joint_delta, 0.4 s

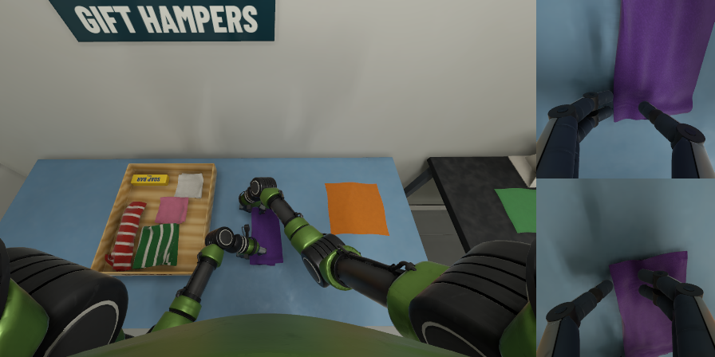R joints -31 16 59 32 -60 109, 477 61 36, 0 -12 -99, -1 -99 12, 33, tips 0 -26 145, 12 25 147, -12 25 146. L joints -17 -21 95 49 -68 89, 287 62 36, 0 -12 -99, -1 -99 12, 34, tips 0 26 146, 12 -25 147, -12 -25 147. Torso joints 801. Base. Head 0 60. Camera 99 1 989, 49 0 -87, 0 -100 0

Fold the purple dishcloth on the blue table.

R524460605550454490501t500500500i500500500m500500500 L448487585412481617501t500500500i500499500m500499500 B500500500 E500500
